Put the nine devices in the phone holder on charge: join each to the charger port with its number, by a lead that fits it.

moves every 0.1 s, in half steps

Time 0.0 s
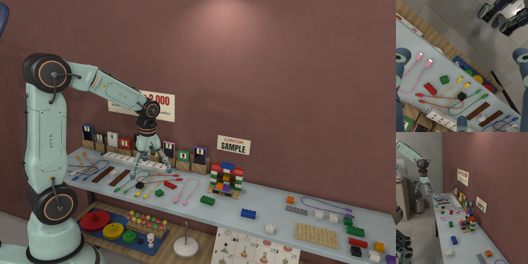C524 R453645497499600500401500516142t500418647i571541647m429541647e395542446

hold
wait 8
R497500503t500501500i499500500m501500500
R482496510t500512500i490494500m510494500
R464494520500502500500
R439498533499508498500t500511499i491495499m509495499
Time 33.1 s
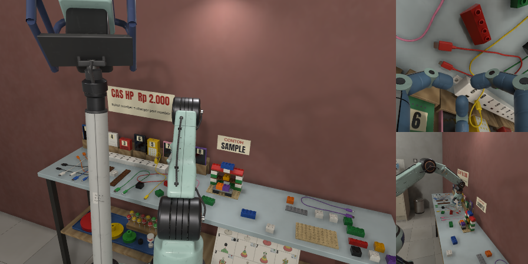C524 R474685573476597506403476505027t500478632i518510633m481511633e489583492

R537520490491454494500
R529528492493466494500
R517530496497482497500
R507520497
hold
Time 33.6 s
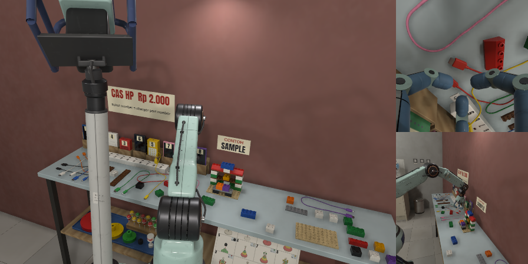C524 R481691571479598496404478481027t500478632i518510633m481511633e492590496

R500500500500500498500
hold
R500500502500500500500
hold
R500500500t500508502
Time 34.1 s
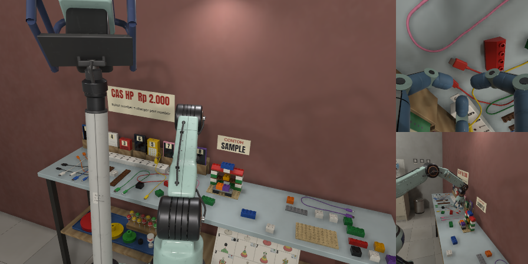C524 R481691571479598496404479481027t500478632i518510633m481511633e492590496

Rt500506506
Rt500512499
Rt500516492
Rt500516492
Rt500515490
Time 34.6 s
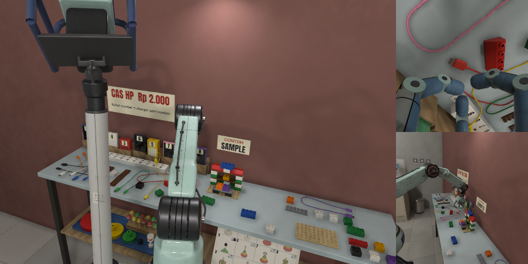C524 R481691571479598496404479481014t500497629i518510633m481511633e492590496

Rt500514489
Rt500514489
Rt500513488
Rt500512487
Rt500511487
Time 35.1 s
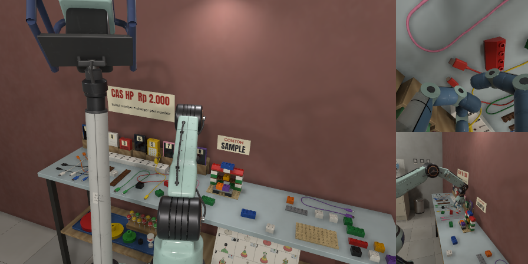C524 R481691571479598496404479481024t500518613i518510633m481511633e492590496

Rt500510487
hold
R500504500t500503494
R499524498500498500500
R497544497500494500500t500500499
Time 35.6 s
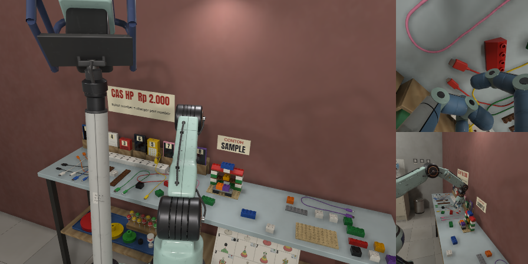C524 R481693571479598496404479480031t500527599i518510633m481511633e491591497

R496554499500494500500t500500501
R496554499500496500500t500501502
R498544500
R500534500t500501502
R500526500
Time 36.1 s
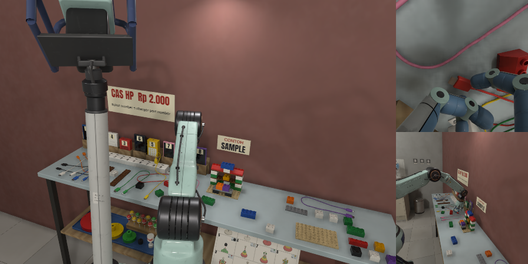C524 R480706571480598495405479477031t500528601i518510633m481511633e491598500

R500518500t500500501
R500510500
Rt500500499
hold
hold
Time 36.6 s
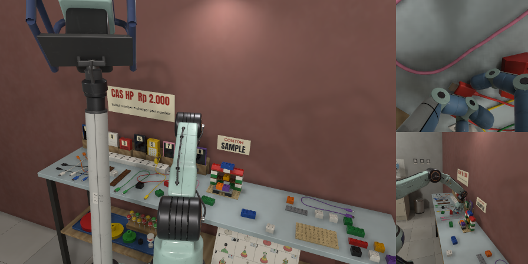C524 R480708571479598495405479477031t500528601i518511632m481511632e491600500

R500500498500504500500
R502496499500510500500t500500502
R502496499
Rt500500501
Rt500500498
Rt500499498
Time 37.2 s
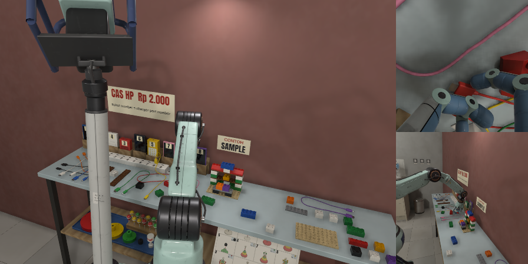C524 R480707570479598496404479481031t500528601i518511633m481511632e491598500

Rt500499498i496498501m504498501
hold
Ri493496495m507496495
Rt500501501i493496495m507496495
Rt500501502i493496495m507496495
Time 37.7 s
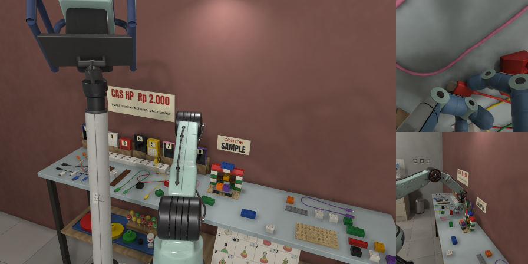C524 R480707570479598496404479481025t500528601i515507632m485507631e491598500

Ri492498495m508497495
Rt500499498m508498495
Rt500499499m508499495
Rt500499499
Rt500499498
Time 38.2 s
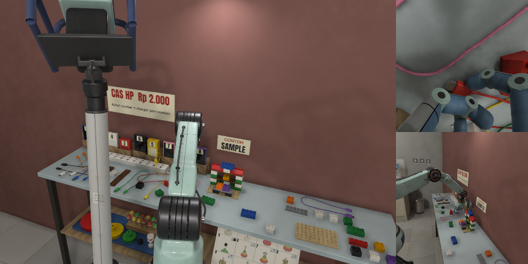C524 R480707570479598496404479481024t500527599i515506631m485506631e491598500

hold
hold
R499486496
R496470489
R489456479500502500500
R481450469498506500500
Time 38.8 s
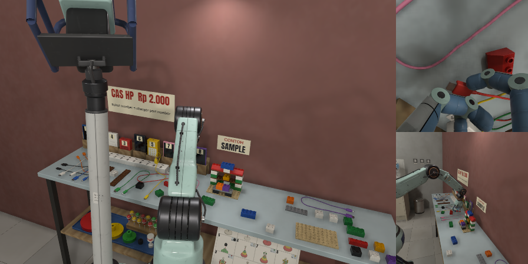C524 R478700567479598496404479482024t500527598i515506631m485506631e491593497

R472450461498522500500
R467460457500540500500
R465472457500550500500
R464480461498552501500
R465486465498552501500
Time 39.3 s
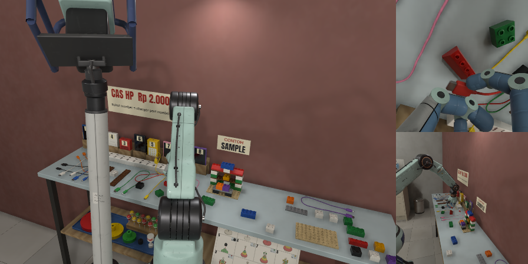C524 R469692556480598504405479521024t500527598i515506631m485506631e487576487

R467490468500552500500
R468494468500552500500
R468496470500550502500
R470498472500550502500
R467500474498552500500
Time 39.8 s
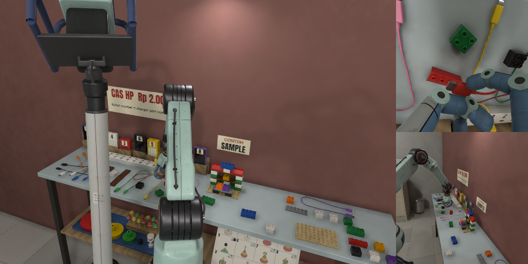C524 R461690548484598514426479564024t500527598i515506631m485506631e482568480

R467500474498552500500
R467502474500552500500
R467504476500554500500
R466506478500554502500
R464508477500552502500
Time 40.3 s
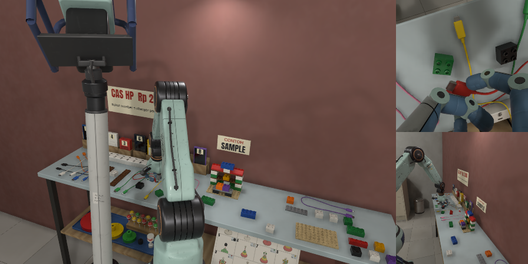C524 R452692542492598519465479591024t500527598i515506631m485506631e476565475

R464508477500552500500
R462512477500552500500
R459514480500554500500
R459518482500554500500
R457522484500554500500
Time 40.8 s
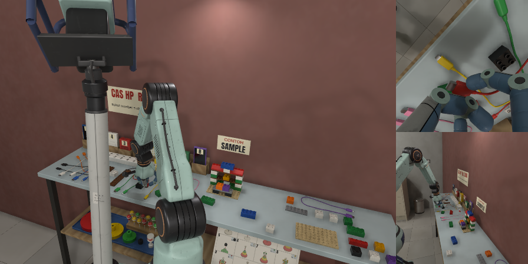C524 R442695536503598521512479597024t500527598i515506631m485506631e468566475

R452528485500552502500
R451536489500548502500
R456540496500532500500
R465538502500514500500
R476532507
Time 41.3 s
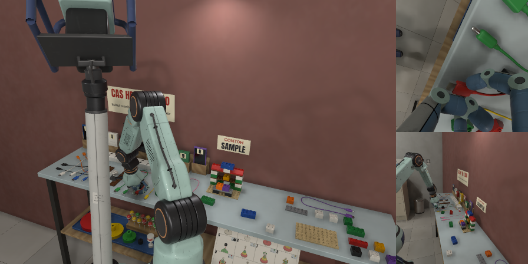C524 R431705535509598518540480590024t500527598i515506631m485506631e457574479

R484522507
R493512504
R498504501
hold
hold
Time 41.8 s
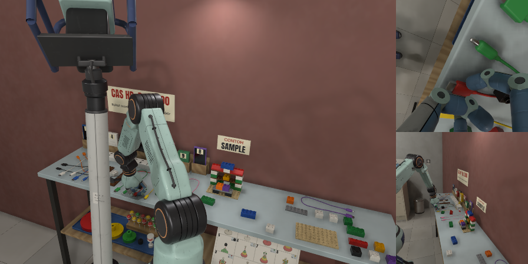C524 R429707535508598519539480590024t500527598i515506631m485506631e455577480

Ri494499497m506499497
R500498502i498500499m502500499
R500496502t500499500i501501500m499501500
R500494500t500497501i503502500m497502500
R502486500t500495502i505503500m495503500
R503476503498502500500t500474520i510507501m489507501
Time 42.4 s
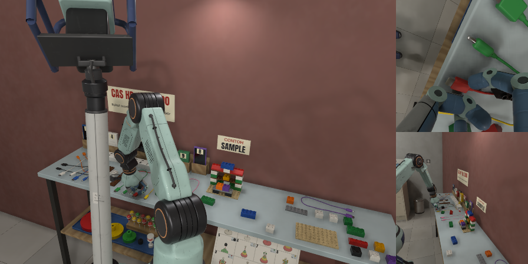C524 R429705536508598519540480590026t500523600i519508631m481508631e456576480

R506470508488502506500t500470525i506505501m493506501
R506470512477500511500t500470523i501503501m498503502
R505474514470498514500t500477515i495499501m505499501
R505480514468500515500t500483510
R505482514468500515500i497499500
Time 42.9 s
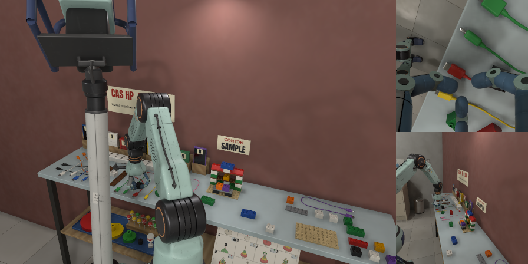C524 R431698538498600496541505591025t500483630i519511633m480511633e461576483

R505482514468500515500t500494503
R507484514468500515500m501500500
R508484516468500513500t500498501
R508484518470500514500
R508482518473500512500
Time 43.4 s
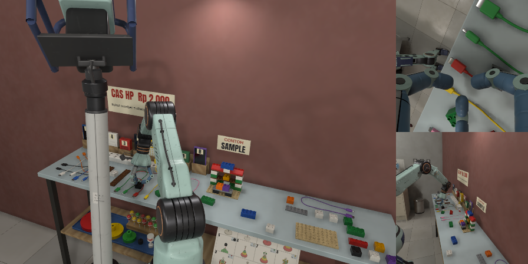C524 R432693542485593468538536585027t500479632i519511633m481511632e466587491

R507488512482500508500
hold
hold
hold
Rt500507502
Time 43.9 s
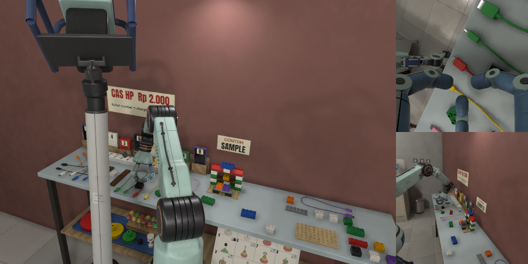C524 R433692543483591462537541583027t500479633i519511633m481511632e467591494

Rt500504504
Rt500509499
Rt500512495
Rt500512494
Rt500511494
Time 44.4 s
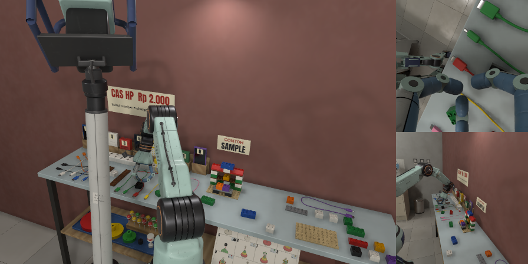C524 R433692543483591463537541583017t500494630i519511633m481511632e467591494

Rt500511493
Rt500511493
Rt500510492
Rt500510492
Rt500509491
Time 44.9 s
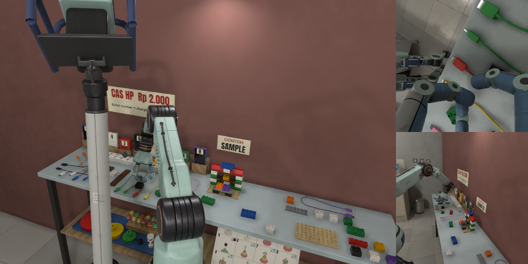C524 R433692543483591463537541583019t500510619i519511633m481511632e467591494

Rt500509491
R499504498t500508491
R492516484t500508491
R485530468500502500500t500507491
R483540465502504500500t500507492
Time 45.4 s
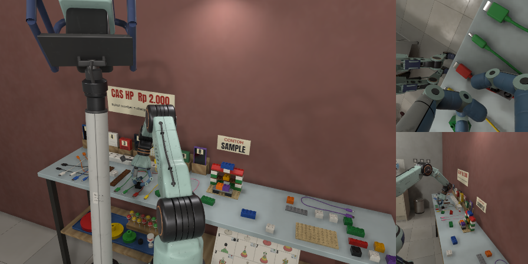C524 R430696538483591463538541583027t500522605i519511633m481511632e466591494

R485544470t500506492
R489540479500502500500
R494534488t500502497
R497526493t500501500
R499520498t500501501
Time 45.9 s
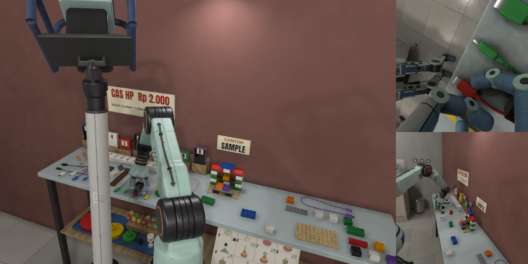C524 R428705534482591463539541582031t500527599i519511633m481511632e464593494

Rt500501502
Rt500501502
Rt500501503
Rt500500502
hold
R500500498500498500500t500499499
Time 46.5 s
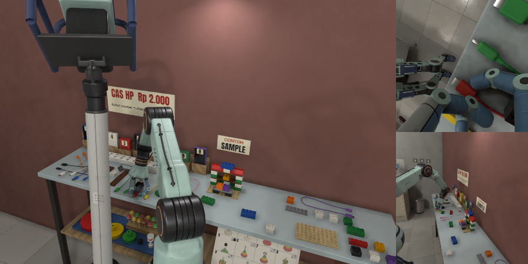C524 R428706534482591464539540583031t500528603i519510632m481510632e464593494

R502498499
Rt500499498
Rt500500498
Rt500500499
hold
Rt500500501i496498501m504498501
Rt500501502
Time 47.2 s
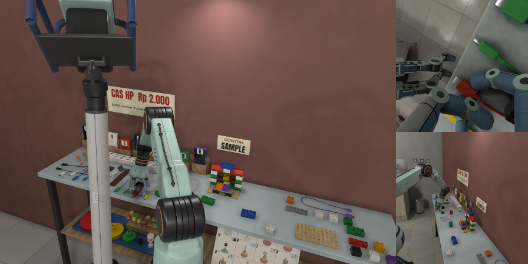C524 R429706534483591463539540583030t500528600i518511633m482510633e464593494

Ri493496495m507496495
Ri493496495m507496495
Rt500500499i493496495m507496495
Rt500499498i492498495m508498495
hold
